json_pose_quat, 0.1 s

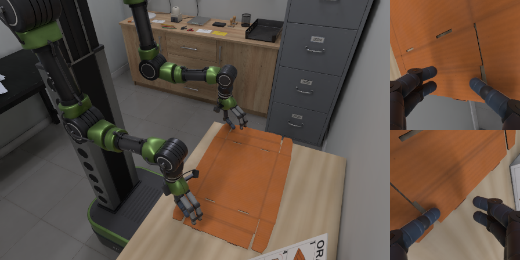R 537 -259 834, 53 -24 -82, 74 -34 58, 45, tips 0 -29 144, 12 33 147, -12 33 147. L 516 233 834, 55 -19 -81, -76 28 -58, 45, tips 0 29 144, 12 -33 147, -12 -33 147. Base. Camera 790 -667 1595, -37 67 -64, 89 45 -4
{"right": {"position": [0.537, -0.259, 0.834], "rotation": [0.253, 0.802, 0.516, 0.165], "gripper": 0.045, "thumb": [0.000, -0.029, 0.144], "index": [0.012, 0.033, 0.147], "middle": [-0.012, 0.033, 0.147]}, "left": {"position": [0.516, 0.233, 0.834], "rotation": [0.178, -0.546, 0.780, -0.249], "gripper": 0.045, "thumb": [0.000, 0.029, 0.144], "index": [0.012, -0.033, 0.147], "middle": [-0.012, -0.033, 0.147]}, "base": [0.000, 0.000, 0.000]}

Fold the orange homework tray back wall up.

{"right": {"position": [0.477, -0.262, 0.829], "rotation": [0.252, 0.802, 0.517, 0.160], "gripper": 0.063, "thumb": [0.000, -0.048, 0.146]}, "left": {"position": [0.468, 0.231, 0.828], "rotation": [0.174, -0.547, 0.780, -0.247], "gripper": 0.064, "thumb": [0.000, 0.048, 0.146]}}
